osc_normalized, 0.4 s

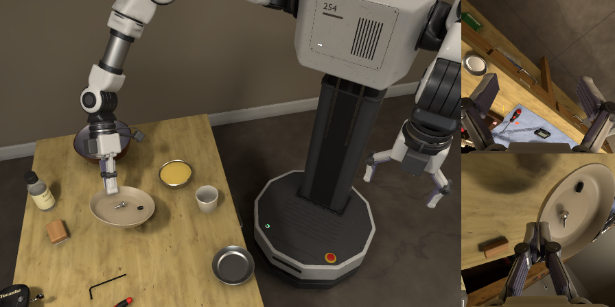R 729 -352 106, 51 43 -75, 9 84 54, 2. L 564 247 317, 0 0 -100, 0 100 0, 96. Camera 1070 217 850, -58 -37 -73, -53 85 -1

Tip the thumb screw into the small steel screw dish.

[-0.018, 0.006, 0.013, -0.055, -0.027, -0.016, 1.00, 0.000, 0.000, 0.000, 0.000, 0.000, 0.000, -1.00]
